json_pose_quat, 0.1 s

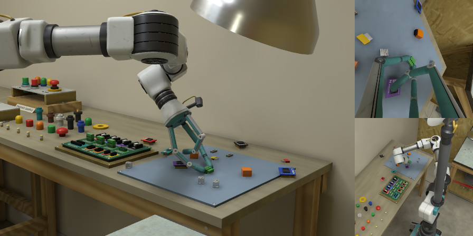R 496 -499 23, 1 -71 -71, -86 -36 35, 42, tips 0 -19 200, -38 -22 123, -16 10 201. Base. Camera -448 -1244 418, 72 66 -22, 67 -74 2
{"arm": {"position": [0.496, -0.499, 0.023], "rotation": [0.330, 0.803, -0.458, 0.194], "gripper": 0.042, "thumb": [0.000, -0.019, 0.200], "index": [-0.038, -0.022, 0.123], "middle": [-0.016, 0.010, 0.201]}, "base": [0.000, 0.000, 0.000]}

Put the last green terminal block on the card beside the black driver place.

{"arm": {"position": [0.496, -0.499, 0.028], "gripper": 0.027, "thumb": [0.000, -0.013, 0.198], "middle": [-0.010, 0.000, 0.197]}}
